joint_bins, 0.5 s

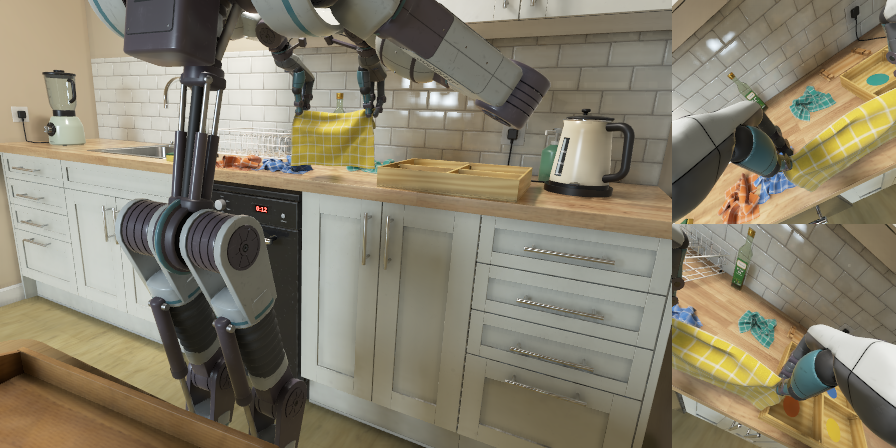R joints 68 38 -56 131 39 -106 69, 565 -71 1131, 0 -1 -100, 100 -1 0, 0, tips 20 49 155, 26 66 155, 5 61 154. L joints 126 55 -122 133 54 -67 87, 567 171 1130, 1 1 -100, -100 0 -1, 0, tips 22 -50 154, 31 -67 156, 7 -62 155. Torso joints 553. Base. Camera -654 -606 1128, 86 45 -25, 47 -88 3

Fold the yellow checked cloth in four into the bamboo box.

135 133 119 134 133 130 138 0 128 128 128 128 128 128 128 128 128 130 130 127 135 126 125 132 0 128 128 128 128 128 128 128 128 128 128 128 128 128
